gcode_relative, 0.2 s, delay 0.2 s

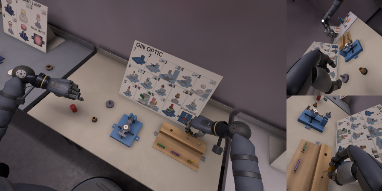R 593 -217 1000, 0 0 -100, 20 98 0, 11, tips 16 32 124, 23 58 125, 6 58 125, -10 40 60, -21 40 55. L 408 325 1032, 38 -31 -87, -21 89 -40, 22, tips 15 -21 124, 15 -73 125, 7 -43 74, -10 -40 66, -22 -39 59. Camera 216 -89 1647, 53 22 -82, 53 -84 12

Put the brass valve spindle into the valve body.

T1 G91 G1 X-19.4 Y40.9 Z10.0 A-0.1 B-0.2 C6.5 S0.0
T1 M100 (index) 0.8 -1.1 -0.7
T1 M100 (middle) 0.4 -1.2 -0.9
T1 M100 (little) -0.2 0.3 -1.4
T2 G91 G1 X0.0 Y0.0 Z0.0 A0.0 B0.0 C0.0 S21.9
